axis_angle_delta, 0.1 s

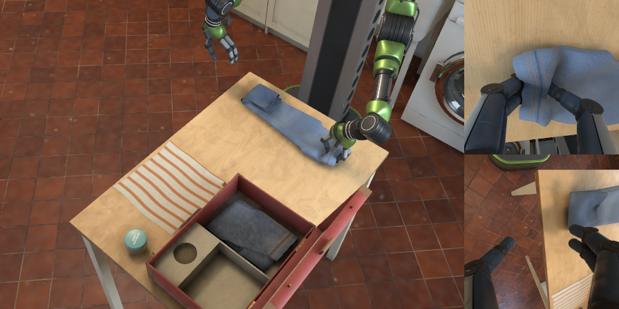R 494 -217 108, 2 41 -91, 5 91 41, 79, tips 0 -49 145, 12 48 147, -12 48 146. L 574 303 17, -1 -16 -99, -6 -99 16, 7, tips 0 11 141, 12 -13 145, -12 -14 145. Base. Camera 1653 581 1323, -52 -33 -79, -58 81 5

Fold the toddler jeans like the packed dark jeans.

right position: 0.0 0.0 0.0; gripper: 7.9; thumb: 0.0 0.0 0.0; middle: 0.0 0.0 0.0
left position: -0.1 -0.2 -0.2; rotation: -0.96 0.25 -0.08 0.5; gripper: 0.0; thumb: 0.0 -0.7 -0.2; index: 0.0 0.9 -0.3; middle: 0.0 0.9 -0.3
base: 0.0 0.0 0.0
